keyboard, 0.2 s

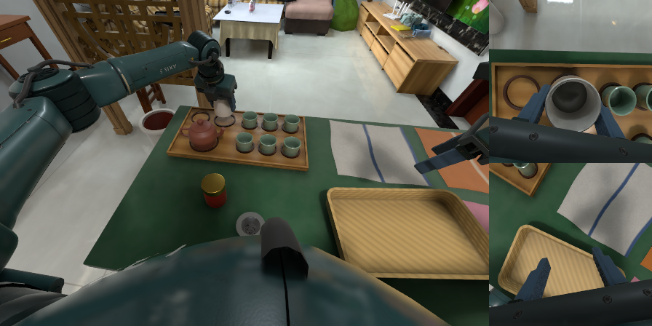R 364 287 255, -20 94 27, 80 0 60, 65. L -71 381 571, 12 94 32, 94 0 -35, 61. Base. Head 8 50. Camera 457, 0 77 64, 100 0 0

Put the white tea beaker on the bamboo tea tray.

L> f9 x2
